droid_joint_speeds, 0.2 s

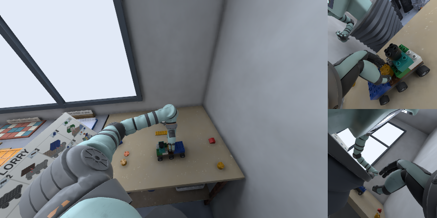R joints -33 33 -11 136 136 -58 -81, 198 -102 156, 29 82 -50, 17 47 87, 35, tips 13 16 104, 18 63 106, 4 64 105. L joints 33 51 -30 91 139 -127 -55, 380 277 59, -2 2 -100, 68 74 0, 24, tips 13 -20 104, 20 -58 105, 6 -56 105. Torso joints 283. Base. Head 40 35. Camera 103 57 623, 58 53 -63, 64 -77 -5

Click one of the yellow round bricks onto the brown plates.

[0.01, 0.00, 0.00, 0.00, -0.01, 0.01, 0.00, 0.57, 0.000, 0.000, 0.000, 0.000, 0.000, 0.000, 0.000, 0.000, 0.000, -0.02, -0.06, 0.00, -0.07, -0.08, 0.01, -0.06, 0.89, 0.000, -0.008, -0.005, -0.002, 0.007, -0.005, -0.004, 0.003, -0.005, 0.000, 0.000, 0.000, 0.00, 0.00, 0.00]
